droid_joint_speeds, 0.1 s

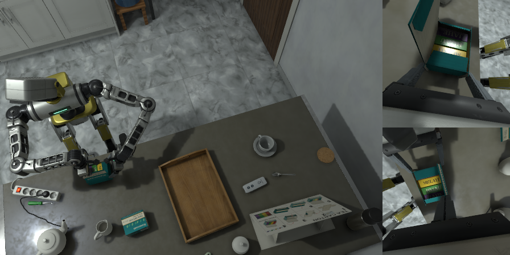R joints 88 9 -81 87 83 -98 -5, 440 26 170, 7 -1 -100, 99 -12 7, 1. L joints 65 55 -80 103 107 -59 -60, 409 119 62, -8 -64 -77, -99 12 0, 100. Torso joints 336. Base. Camera 1165 413 1784, -42 13 -90, 37 93 -4

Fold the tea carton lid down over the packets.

[0.00, 0.00, 0.00, 0.01, 0.00, 0.00, 0.00, 0.62, 0.00, 0.00, 0.00, 0.01, 0.00, 0.00, 0.00, 0.13, 0.000, 0.000, 0.000, 0.00]
